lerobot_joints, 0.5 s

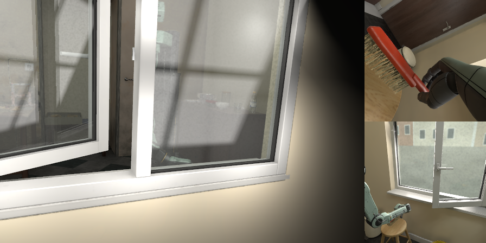R joints -34 7 78 62 -76 -119, 364 428 575, 14 54 -83, -69 65 31, 17, tips 21 38 148, 29 72 150, 6 75 149, -16 71 145. Torso joints 487. Camera 1539 813 1102, -92 -35 -17, -36 93 6
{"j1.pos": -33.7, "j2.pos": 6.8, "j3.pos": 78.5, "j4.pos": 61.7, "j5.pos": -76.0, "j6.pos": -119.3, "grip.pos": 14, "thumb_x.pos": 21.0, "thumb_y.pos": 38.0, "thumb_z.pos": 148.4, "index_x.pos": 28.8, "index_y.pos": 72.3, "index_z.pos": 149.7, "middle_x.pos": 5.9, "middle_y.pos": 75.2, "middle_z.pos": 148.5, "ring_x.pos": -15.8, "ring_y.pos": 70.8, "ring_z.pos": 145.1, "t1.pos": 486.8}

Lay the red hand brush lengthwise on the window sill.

{"j1.pos": -35.2, "j2.pos": 0.9, "j3.pos": 95.2, "j4.pos": 56.6, "j5.pos": -71.9, "j6.pos": -102.6, "grip.pos": 2, "thumb_x.pos": 23.7, "thumb_y.pos": 72.7, "thumb_z.pos": 133.9, "index_x.pos": 26.7, "index_y.pos": 50.4, "index_z.pos": 140.8, "middle_x.pos": 5.4, "middle_y.pos": 68.7, "middle_z.pos": 145.6, "ring_x.pos": -15.3, "ring_y.pos": 67.0, "ring_z.pos": 143.9, "t1.pos": 486.9}
